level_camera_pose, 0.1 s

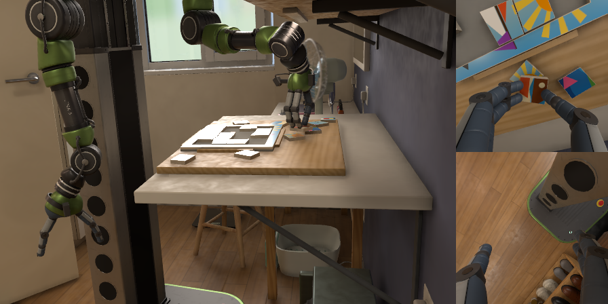R -441 497 1069, -4 99 13, 88 -3 47, 126, tips 0 -75 146, 12 74 147, -12 74 147. L 194 239 1244, -2 100 -4, 64 5 76, 29, tips 0 23 145, 12 -22 147, -12 -22 147. Base. Camera 1166, -1 25 97, 100 5 0
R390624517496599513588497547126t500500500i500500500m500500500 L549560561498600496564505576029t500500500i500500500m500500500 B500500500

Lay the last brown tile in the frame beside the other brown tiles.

L538559565497599486523515596014t500486495i500511496m500512496
